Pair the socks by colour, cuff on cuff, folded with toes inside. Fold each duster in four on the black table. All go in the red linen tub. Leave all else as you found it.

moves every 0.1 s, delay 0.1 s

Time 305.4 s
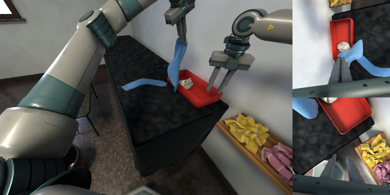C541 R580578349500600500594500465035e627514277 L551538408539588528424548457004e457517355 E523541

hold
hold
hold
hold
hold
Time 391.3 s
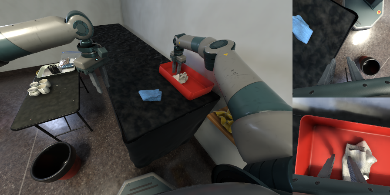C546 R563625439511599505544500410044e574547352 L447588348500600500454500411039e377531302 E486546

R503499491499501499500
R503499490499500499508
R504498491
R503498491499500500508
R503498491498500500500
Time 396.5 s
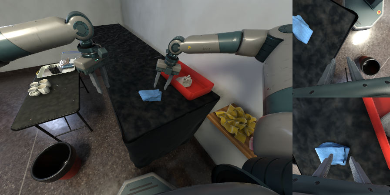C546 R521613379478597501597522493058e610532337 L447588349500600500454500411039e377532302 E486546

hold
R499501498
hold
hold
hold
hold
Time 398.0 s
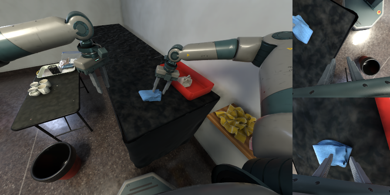C546 R520621378475597501597525498058e610536338 L447588349500600500454500411039e377532302 E486546

R500520502
R500514501
R500507501
R500503500500500500493
hold
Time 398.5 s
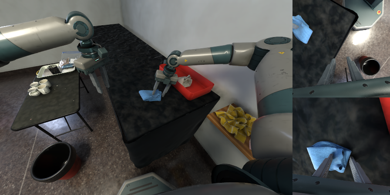C546 R520628379475597501597525498055e609540339 L447588349500600500454500411039e377532302 E486546

R499501499500500501492
hold
R498500499500500501494
R497500499
R497500499500500501493
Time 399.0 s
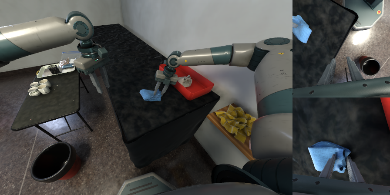C546 R520628379474597501597526498038e609541339 L447588349500600500454500411039e377532302 E486546

R497500499
R497500499500500501492
R496500499
R496501499500500500493
R495501499
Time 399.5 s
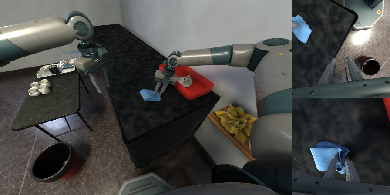C546 R518628379473596501596527498019e609541339 L447588349500600500454500411039e377532302 E486546

R496501499500500501492
R496501499
R497502499500500501493 L500499499
R496502499
R497502498500500500494
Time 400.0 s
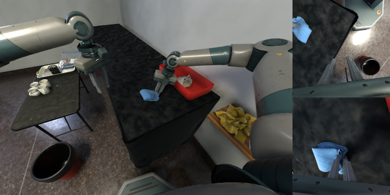C546 R517628379471596501596529497012e609542340 L447588349500600500454500411039e377532302 E486546

R497502498500500501494
R498502498500500501494
R498502498
hold
hold
R496488497500502499500e494491502
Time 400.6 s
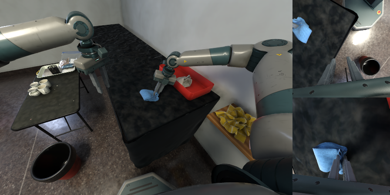C546 R516628380470595501595530497011e609542340 L447588349500600500454500411039e377532302 E486546

R493475497500504498500e492482502
R491463497500505498500
R492457498500506498500
R493457500500506498500
R494458501499507498500
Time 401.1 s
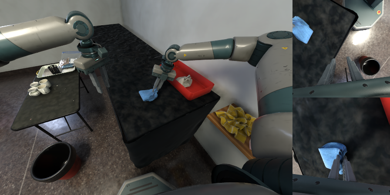C546 R514618379472596503596528492010e607536340 L447588349500600500454500411039e377532302 E486546

R495461502499507498500
R496464503499507498500
R497468504500506498500e491481500
R497470504500507498500
R498473506500512499500
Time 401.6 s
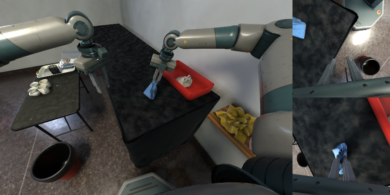C546 R512604380475597504595525484010e605528339 L447588349500600500454500411039e377532302 E486546

R499476508499519499500
R503477511499524499500
R506478513499526499500
R509479516500527499500
R512479519500527499500e495485497
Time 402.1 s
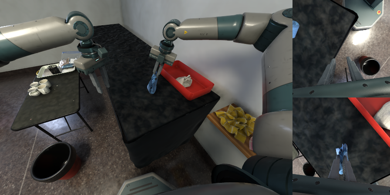C546 R513595384478597509588524459010e603522338 L447588349500600500454500411039e377532302 E486546

R515481521499527499500e495486497
R517481524499527499500
R519482525499527499500
R520483526500527499500
R521485527500527499500
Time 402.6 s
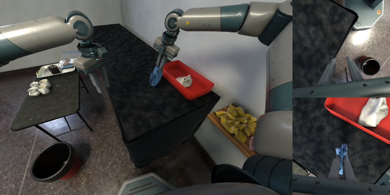C546 R519588393484598515569522431010e602516337 L447588349500600500454500411039e377531302 E486546

R522486527500527499500
R522488527500527499500
R522490527500527499500
R521492527500527499500e488494503
R521494526500527499500e487495504
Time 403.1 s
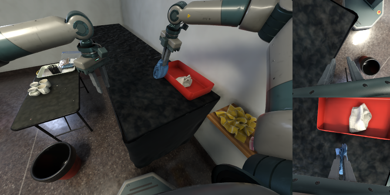C546 R528584404491598518540521411010e600514337 L447588349500600500454500411039e377531302 E486546

R520496525501526500500e489497504
R519497525503525501500e492499503
R518498525504525502500e494501503
R518499526505524503500e494501503
R519499526505524503500
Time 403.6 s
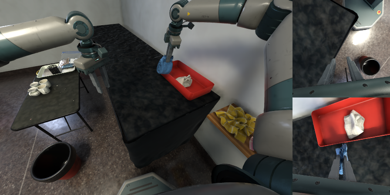C546 R535583414497597522507523403010e597512338 L447588349500600500454500411039e377532302 E486546

R519500526505524503500
R519500526505525502500
R519501526505525502500
R520502526505525502500
R520503526506524502500
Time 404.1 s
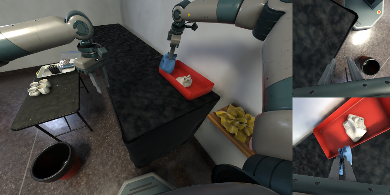C546 R543583425502596528475528407010e595513339 L447588349500600500454500411039e377531302 E486546

R520503527506524502500
R521503527506524502500
R521504527505525503500
R521506527505525503500
R521508527505524503500
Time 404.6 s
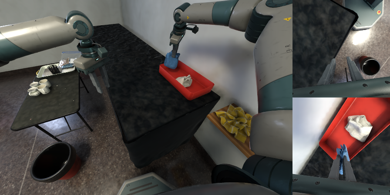C546 R551585436509594533446532422010e591515341 L447588349500600500454500411039e377531302 E486546

R522508528506524502500
R522509528506524502500
R522510528506524502500
R522512528506525502500e473527515
R521513526505523502500
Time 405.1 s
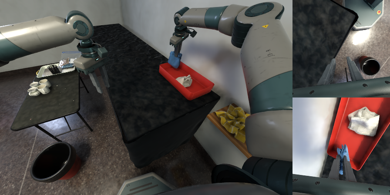C546 R559589446516593534425534443010e585520345 L447588348500600500454500411039e377531302 E486546

R516510518504517501500
R509505510503510501500
R504501503
hold
hold
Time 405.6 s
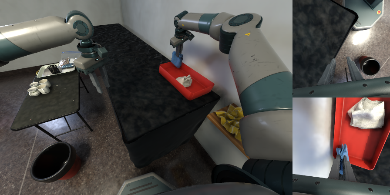C546 R564592453521591535414534462010e578527348 L447588348500600500454500411039e377531302 E486546

hold
hold
hold
hold
hold
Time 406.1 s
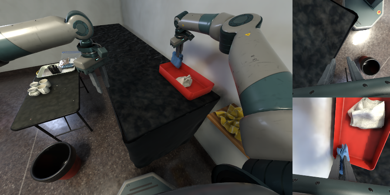C546 R565593453521591535414534462010e578527348 L447588348500600500454500411039e377531302 E486546

hold
hold
hold
hold
hold
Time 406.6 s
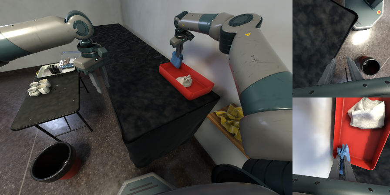C546 R565593453521591535414534462010e578527348 L447588348500600500454500411039e377531302 E486546

hold
hold
hold
hold
R505505498500501499500
